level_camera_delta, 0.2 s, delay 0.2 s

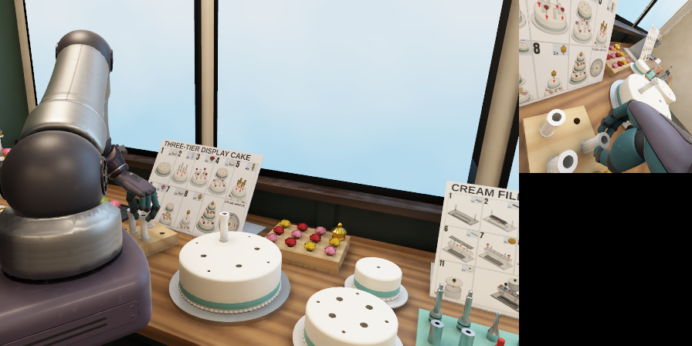R -317 430 1013, 0 100 0, 100 0 -5, 20, tips 15 29 124, 24 63 125, 6 64 125, -10 40 67, -21 39 60. Base. Camera 1343, 1 28 96, 100 -4 0

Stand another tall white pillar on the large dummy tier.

R507444493500498501483t501512496i499495498m500494497r500500497l500500497 B500500500
